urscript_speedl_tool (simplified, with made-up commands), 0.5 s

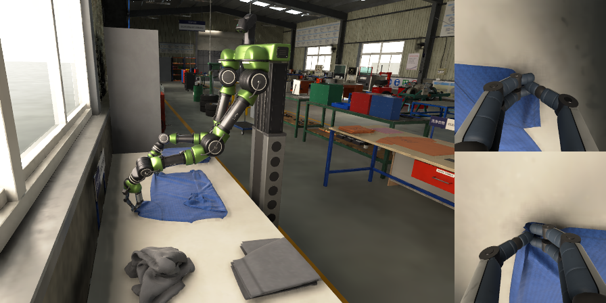R -462 718 1904, -1 100 1, 89 0 45, 0, tips 0 -5 140, 12 8 144, -12 6 144. L -446 709 1365, -1 100 -2, -96 0 27, 0, tips 0 -1 139, 12 -2 143, -12 -3 144. Base. Camera 746, 1 28 96, 100 -3 0

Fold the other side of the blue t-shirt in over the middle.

right: speedl(in_tool([-0.001, 0.007, -0.025, 0.12, 0.02, -0.06]), a=5)
right: rq_move(255)
right: set_thumb([0.000, 0.000, 0.000])
right: set_index([0.000, 0.000, 0.000])
right: set_middle([0.000, 0.000, 0.000])
left: speedl(in_tool([-0.002, -0.006, -0.048, -0.12, 0.05, 0.02]), a=5)
left: rq_move(255)
left: set_thumb([0.000, 0.000, 0.000])
left: set_index([0.000, 0.000, 0.000])
left: set_middle([0.000, 0.000, 0.000])
set_base([0.000, 0.000, 0.000])
